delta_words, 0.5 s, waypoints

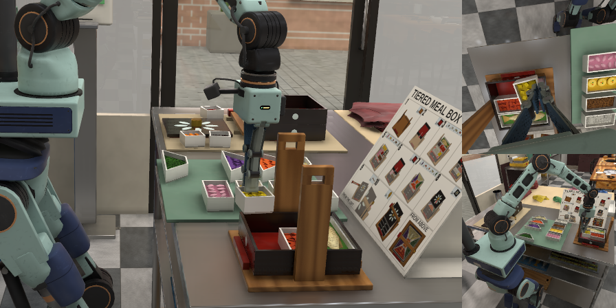R 59 448 1357, -1 100 1, -28 -1 96, 2. Base. Camera 578, 1 28 96, 100 -5 0

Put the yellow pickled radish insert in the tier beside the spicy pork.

R right 38 down 13 near 93 cw 8 tipright 1 close 2 B500500500
